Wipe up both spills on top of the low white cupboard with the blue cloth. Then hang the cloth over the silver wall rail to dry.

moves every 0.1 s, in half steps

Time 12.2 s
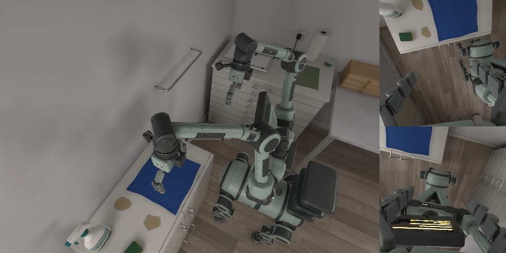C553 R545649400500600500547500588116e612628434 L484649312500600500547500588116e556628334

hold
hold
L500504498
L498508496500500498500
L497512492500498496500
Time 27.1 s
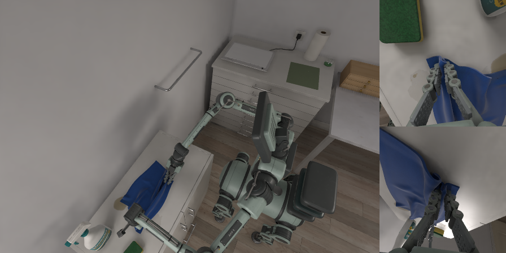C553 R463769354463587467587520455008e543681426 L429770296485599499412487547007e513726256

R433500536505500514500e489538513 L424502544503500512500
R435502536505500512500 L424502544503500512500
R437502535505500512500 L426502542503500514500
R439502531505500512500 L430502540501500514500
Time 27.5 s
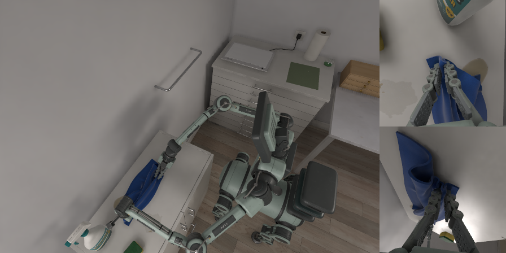C553 R449769362455584470585529456007e541689428 L413770304477597501414479546007e504731269

R445502529505500512500 L437504537501498512500
R449502528505500512500 L441504533503498512500
R450502526505500512500 L443504531503500512500
R450502526505500510500 L445504531503500512500
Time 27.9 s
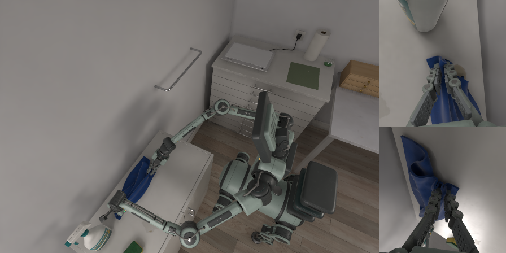C553 R437769367448581473582538458007e539695426 L401770311470595502415472545007e497732280

R450502526503500510500 L445504533503498512500
R452502524503500510500 L445504531503498512500
R458502522503502510500 L451506528503500510500
R469502515503502506500 L464506519501500508500
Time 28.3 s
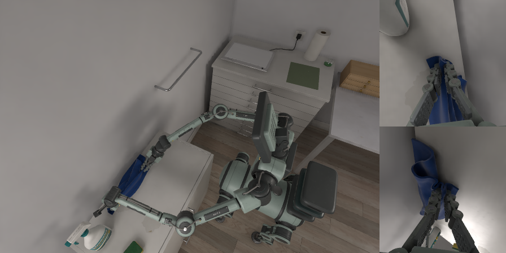C553 R428769373443578475579545458007e538701423 L390769317463593504417466544007e493730290

R500502498500500500500 L498506500500500502500
R532504481497500494500 L532506483498500496500e513504461
R548502476497500492500 L553506470497500492500
R550502474497500490500 L555506469497500490500
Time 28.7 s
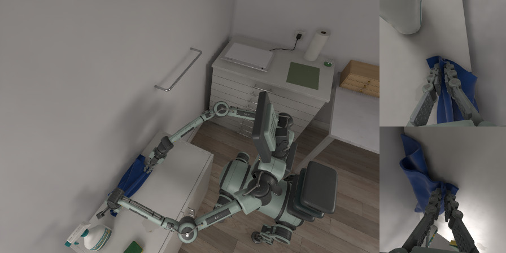C553 R435769369446580473581541457007e538698425 L397769313466594502416469545007e495731284

R548502474497502488500 L555506471497502488500
R549504472495502488500 L555506471497502488500
R551502472495500490500 L557506467499500488500
R553502470495500488500e508472503 L561506465499500486500
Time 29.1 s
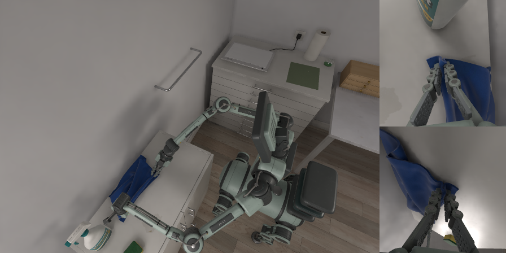C553 R446769363452583471583533455007e540691427 L409770307473596501414475546007e501732274

R559502467495500486500e508470499 L568506462497500486500
R565502464497498486500 L574506460497500486500
R569502464497500486500 L576506458499500486500
R570504462495500486500 L576506458499502486500
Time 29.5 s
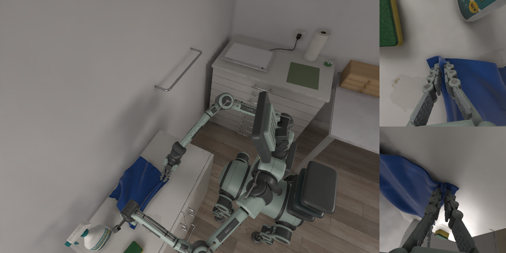C553 R461769355461587469586523454007e542684427 L425770298481598500413483546007e509730261

R567504464495500486500 L578504457499502484500e545464444
R567502464495500486500 L578504459499500484500e549456444
R570502462495500486500 L578506459499500486500e549456450
R570502462495500484500 L578504459499500486500
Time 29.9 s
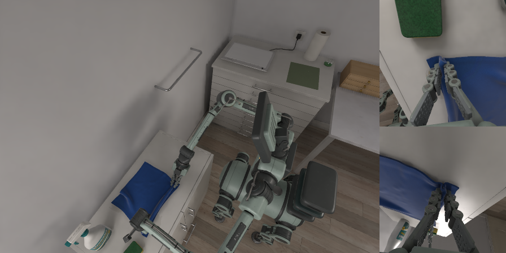C553 R476769347470589466588512453007e544679427 L442770289490599500412491547007e520721249

R567504464495500484500 L578504457499500486500
R567500466495500486500 L576502460501500486500
R562482475499500492500 L571484470
R551460488504500498500 L562460483504500498500
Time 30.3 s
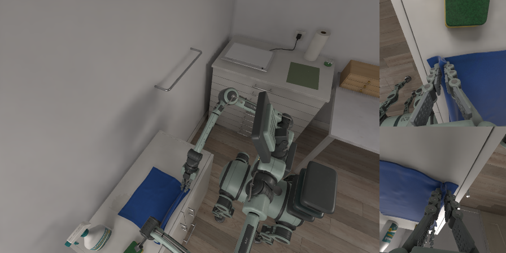C553 R491767341476591465588505453007e547674426 L458768282496600500412496547007e533707241

R533432509509500507500 L539428507507500507500
R518414528513500513500e550422502 L522408528511500515500
R511408539513500515500e560422507 L515402539510502519500
R512408545515500515500e563428514 L516404544510502519500
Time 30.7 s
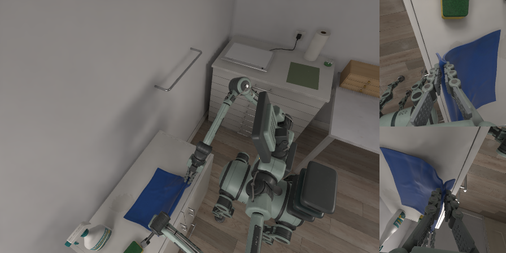C553 R495748348467590473587518454007e558657426 L463748288484598508413482547007e543697237

R515414556515500515500 L519410554513500517500
R517420564515502515500 L520418564513500517500
R520430572515502515500 L522428574511502517500
R521436578513502513500 L523436580511502515500
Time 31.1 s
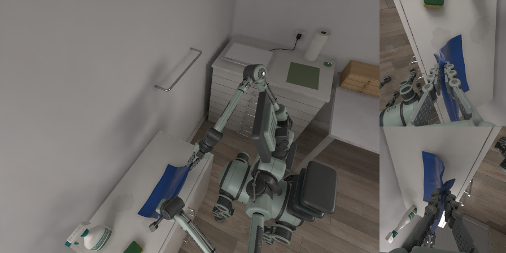C553 R499730362455588483583534456007e573644432 L468730303470594516417466545007e545697237

R523442584513502513500 L525442584511502515500
R523446586513502513500e577470539 L525446586509504515500
R525448584513504511500 L525448584509504513500
R523448582513504511500 L523450584511502513500e377594574
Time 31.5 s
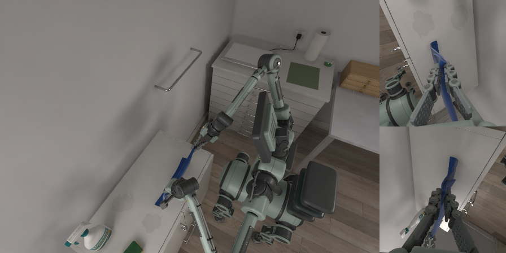C553 R505718381446584492578546458007e591637443 L474718322460589523423454544007e529709242

R523448584513502511500e561504562 L521448586511500513500e388558585
R525446586513502511500e553522579 L524444588509502515500e409510580
R524446588513504513500e553528577 L526444591507504515500e430478570
R523446586515504513500e554530571 L524446588509502515500e444460563
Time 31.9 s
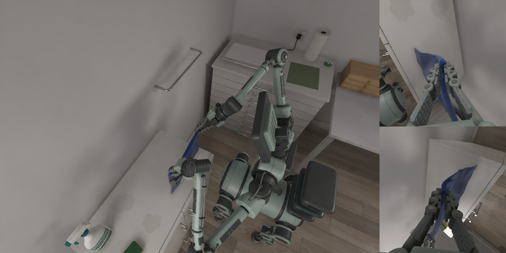C553 R510706401437578501572558461007e604640458 L479705342451582529429443541007e508714260

R523448584513504511500e553534565 L525448584509502515500e457450554
R521450580511502511500e547538560 L525450579509504515500e470444548
R517462562509502509500e530536549 L519462560507502511500e483452533
R511476539508502505500e518524528 L511476539505502507500e495464516
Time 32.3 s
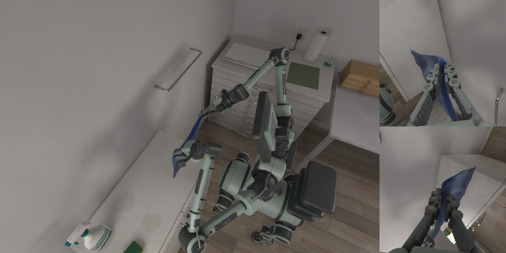C553 R515696416432573507566566465007e614648472 L483696357443576533435435539007e500702271

R502488518 L502490518e500484504
L502496504
hold
R500502500 L500500500502500500500
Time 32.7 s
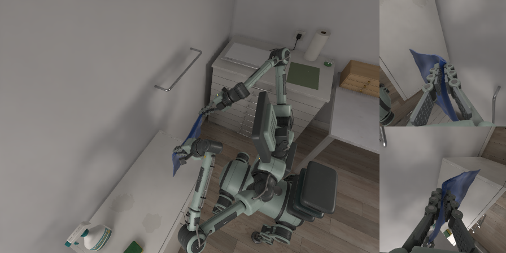C553 R515695417432572509566567465007e616650473 L484695359443575534436434539007e500700272

hold
hold
hold
hold
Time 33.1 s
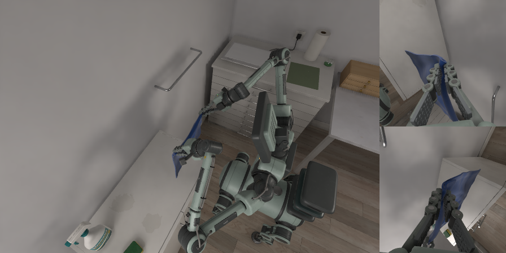C553 R515695417432572509566567465007e616650473 L484695359443575534436433538007e500700272

hold
hold
hold
hold
